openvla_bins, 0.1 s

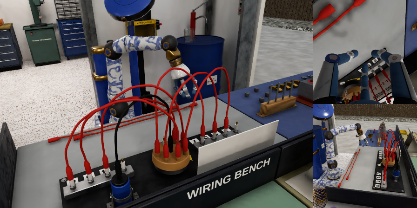R 152 -47 1112, 38 89 26, 72 -11 -68, 37, tips 0 -27 146, 23 13 147, -23 13 146. Base. Camera 592, -4 -89 -45

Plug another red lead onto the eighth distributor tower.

128 124 137 140 136 128 67 128 128 128 128 128 128 128 128 128 128 128 128
